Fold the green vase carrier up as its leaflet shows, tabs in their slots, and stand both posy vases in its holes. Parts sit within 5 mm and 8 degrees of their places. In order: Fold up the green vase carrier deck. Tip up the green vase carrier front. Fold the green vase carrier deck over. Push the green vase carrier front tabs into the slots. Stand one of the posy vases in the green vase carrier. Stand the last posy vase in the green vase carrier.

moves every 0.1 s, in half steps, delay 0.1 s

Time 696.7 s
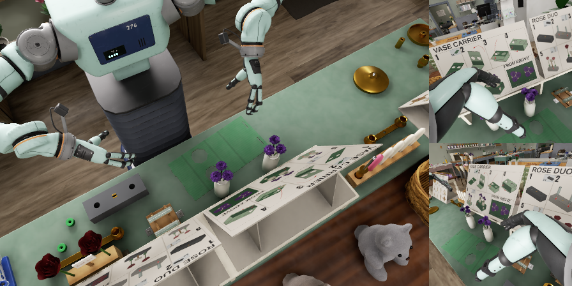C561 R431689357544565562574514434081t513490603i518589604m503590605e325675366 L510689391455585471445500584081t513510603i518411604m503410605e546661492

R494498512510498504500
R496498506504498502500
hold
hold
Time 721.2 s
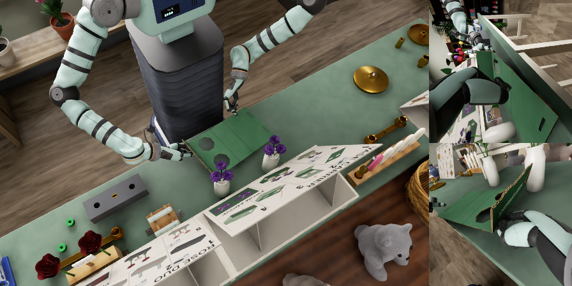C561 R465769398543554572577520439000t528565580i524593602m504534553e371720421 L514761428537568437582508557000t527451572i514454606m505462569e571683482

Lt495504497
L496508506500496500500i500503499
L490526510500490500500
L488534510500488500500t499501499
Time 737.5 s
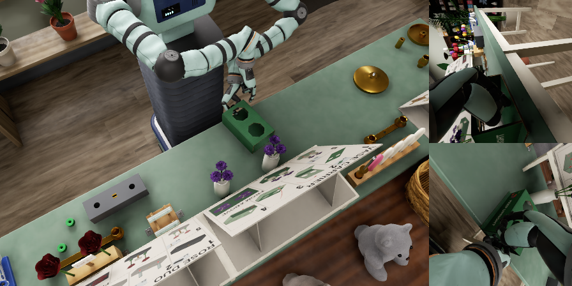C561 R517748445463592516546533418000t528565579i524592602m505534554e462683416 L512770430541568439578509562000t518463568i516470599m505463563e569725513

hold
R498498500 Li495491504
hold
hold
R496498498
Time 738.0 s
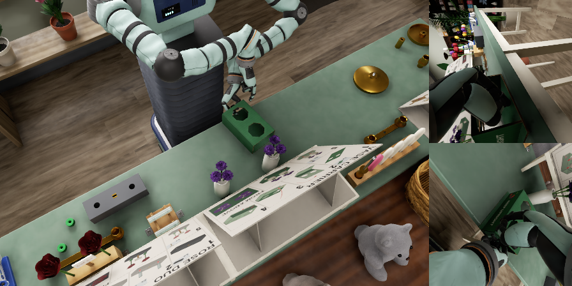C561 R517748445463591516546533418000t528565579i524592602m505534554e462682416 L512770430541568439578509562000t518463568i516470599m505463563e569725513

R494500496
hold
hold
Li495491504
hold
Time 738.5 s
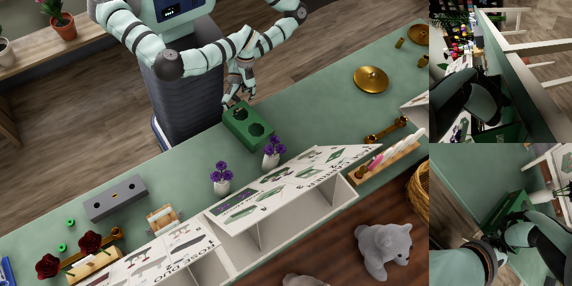C561 R516748445463591516546533418000t528565579i524592602m505534554e461682416 L512770430541568439578508562000t518463568i516470599m505463563e569725513

R486486498 L496500500
R462460493 L490488506
R448448479496494500500 L482478514
R449456467488484500500 L476470524i498498501
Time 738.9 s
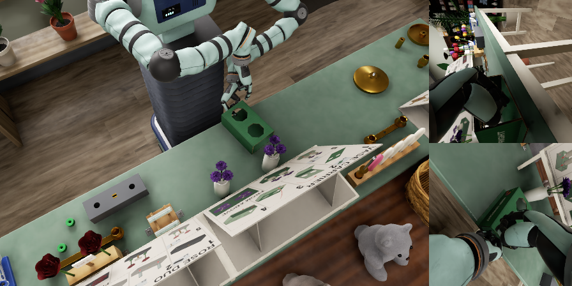C561 R511743443463592515547533418000t528565579i524592602m505534554e459679413 L511768431541568440578509562000t518463568i515461603m505463563e569725514

R461472461482476500500 L483470530502500500500i500499501
R477486456480472502500e470502479 L497470534506500504500
R485496454480470502500 L515472536510500508500
R487500452480470500500 L533474533512502512500
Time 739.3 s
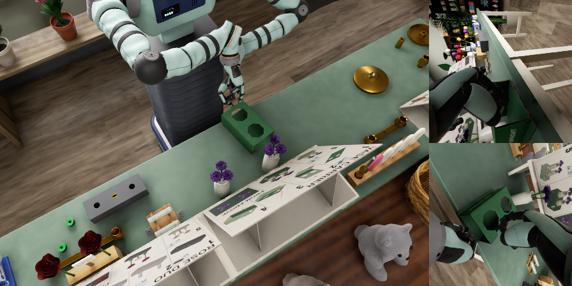C561 R504738433462592496562523425000t528565579i524592602m505534554e451673407 L509762438539571442577508563000t518463568i514459605m505463563e571724516

R487502454480470500500 L545476529514502514500
R487502454480470500500 L547474527516502514500
R485500454478470500500 L542466519514502510500
R485500454478470498500 L536456501508504506500
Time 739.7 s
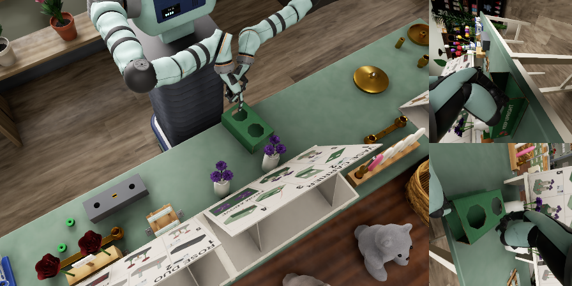C561 R502739422465590473578512438000t528565579i524592602m505534554e443677403 L519757444531581450578509562000t518463568i515460605m505463563e580710523

R485500454480470498500 L528450483502504500500
R485502454480470500500 L515450466498504496500
R485502454480472500500 L507452454494506492500
R485500452480472498500 L505456448492506490500
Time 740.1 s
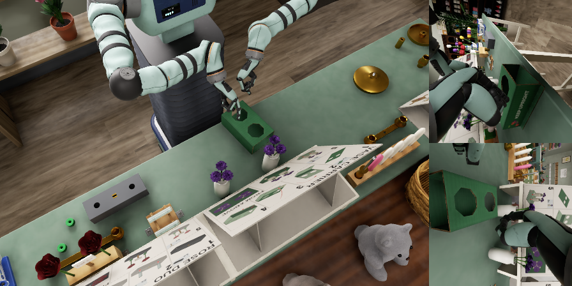C561 R499739411473584452590504457000t528565579i524593602m505534554e433680399 L525747439530581449580508560000t518463568i515460605m505463563e585697521

R485500454480470498500 L505462446490506490500
R483502452480470498500 L505466444488506490500
R483502452480470498500 L505472444488506488500
R485502454480470498500 L507476442488506488500
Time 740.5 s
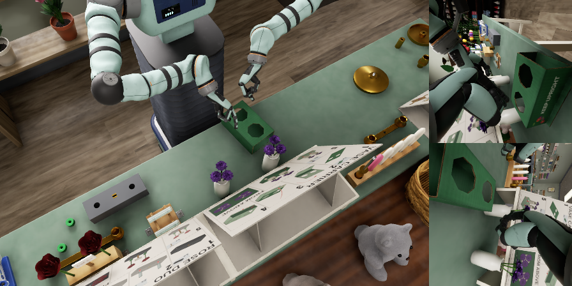C561 R497739400487575435598499478000t528565579i524593602m505534554e422681396 L526739426533574441583506555000t518463568i515460605m505463563e584693513

R485500454480470500500 L507480438488506488500
R485500452480470500500 L507484438488508488500
R485500452480470498500 L509490438488508488500e489492460
R485502452480470498500 L509498438488506488500
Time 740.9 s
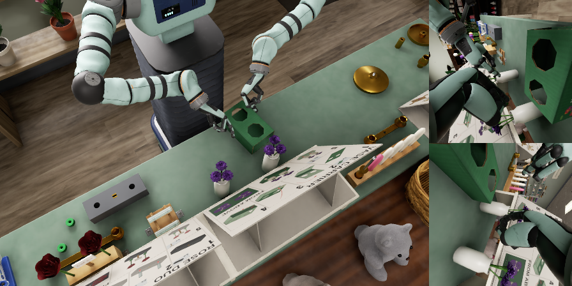C561 R494740388503564423600498502000t528565579i524593602m505534554e410678395 L528735412536565433587504550000t518463568i515460605m505463563e582691504

R485502452480470498500 L507508440488506488500
R485500452480470498500 L507518440488506488500
R487500462484476500500 L505520454490506490500
R494498482492488500500 L502510480
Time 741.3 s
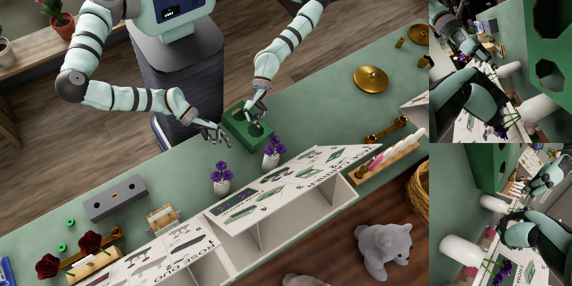C561 R491740377521552417597500524000t528565579i524593602m505534554e400677396 L529738397538556426589500546000t518463568i515460605m505463563e578693496

hold
hold
hold
R500498502
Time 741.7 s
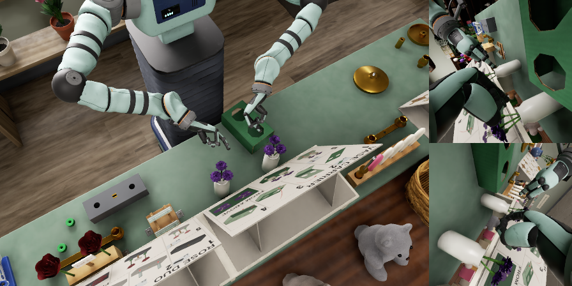C561 R491740376524550417596500527000t528565579i524593602m505534554e398676396 L530739396538554425589500545000t518463568i515460605m505463563e577695495

hold
R500498502
hold
R500496504
hold
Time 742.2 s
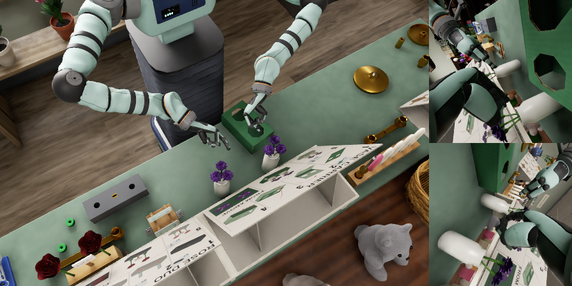C561 R491740376524550417596500527000t528565579i524593602m505534554e398676396 L530739396538555425589500545000t518463568i515460605m505463563e577695495

hold
Lt500500501i500498500
Lt499501513i499487503m500499507
Lt498514531i500472504m499490527
Lt496538535i501461502m498466540
Lt496543524i503465498m499454533
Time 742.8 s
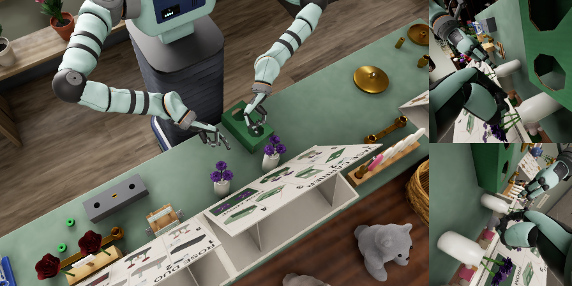C561 R491740376524550417596500527000t528565579i524593602m505534554e398676396 L530739396538555425589500545004t516468589i514442608m504461580e577695495

Lt498535507i504476496m500460516
Lt499518498i503487497m500475503
Li501494498m500488500
hold
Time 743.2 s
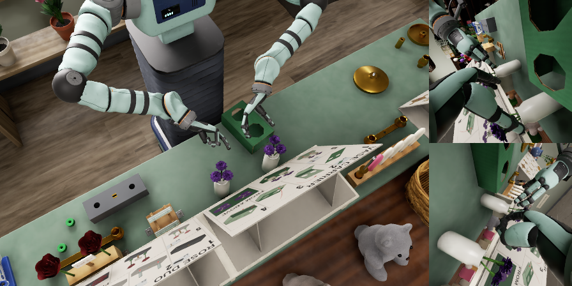C561 R491740376524550417596500527000t528565579i524593602m505534554e398676396 L530739396538555425589500545081t513508604i518412605m503414605e577695495

hold
Lt500501500
hold
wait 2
L512514480t500498501i500506501m500503500
